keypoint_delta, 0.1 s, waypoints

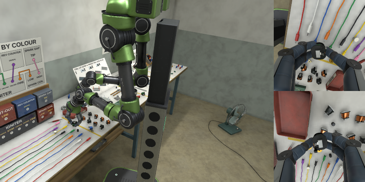R -330 792 1302, -1 100 1, 97 1 -23, 15, tips 0 -17 145, 12 15 145, -12 15 145. L -323 792 1068, 0 100 1, -97 -1 23, 15, tips 0 17 144, 12 -15 146, -12 -15 145. Base. Camera 914, 4 45 89, 100 -9 0

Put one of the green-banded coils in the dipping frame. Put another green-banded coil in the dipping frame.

R500500501515500496488499502t500508497i500492497m500493497 L501500501513499495485499502t500490496i500507498m500510496 B458421484
